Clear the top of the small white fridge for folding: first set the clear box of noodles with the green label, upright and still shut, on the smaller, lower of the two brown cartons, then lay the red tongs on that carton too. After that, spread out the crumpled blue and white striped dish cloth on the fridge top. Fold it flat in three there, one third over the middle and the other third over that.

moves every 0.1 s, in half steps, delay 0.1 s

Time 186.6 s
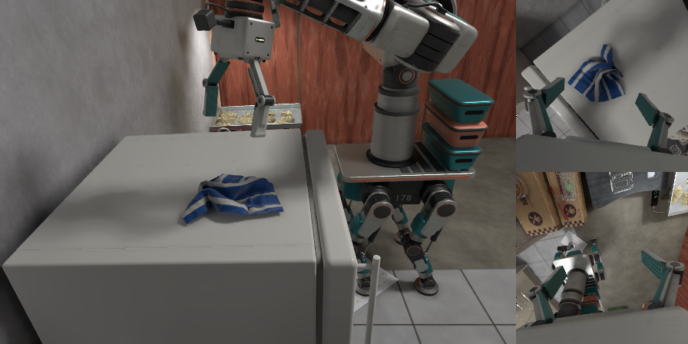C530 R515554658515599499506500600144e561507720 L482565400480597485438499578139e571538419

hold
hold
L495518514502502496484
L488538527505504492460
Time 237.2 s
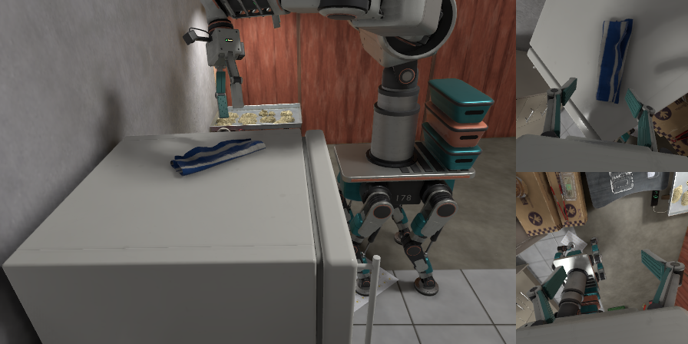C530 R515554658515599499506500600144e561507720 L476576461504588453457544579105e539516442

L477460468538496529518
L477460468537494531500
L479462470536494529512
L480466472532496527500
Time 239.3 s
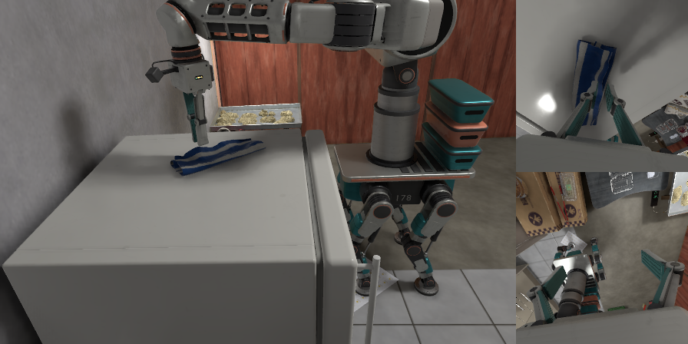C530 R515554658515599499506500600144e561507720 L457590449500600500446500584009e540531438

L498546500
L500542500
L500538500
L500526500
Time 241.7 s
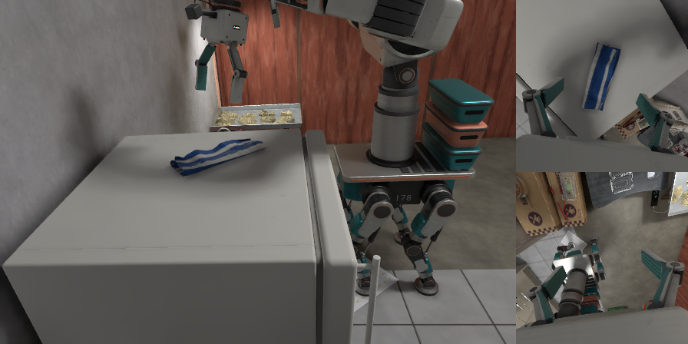C530 R515554658515599499506500600144e561507720 L470565450479597485440500580141e558524426

hold
hold
hold
hold
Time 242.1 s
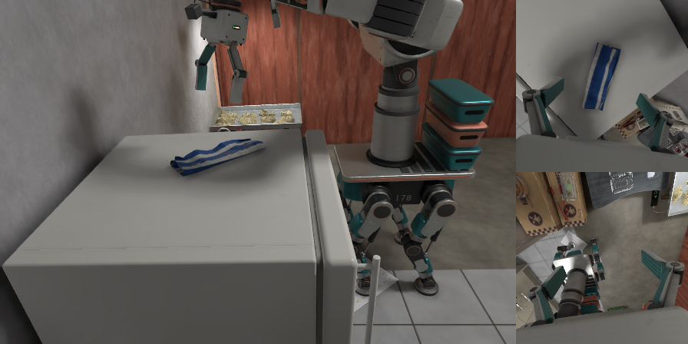C530 R515554658515599499506500600144e561507720 L470565450479597485440500580141e558524426

done
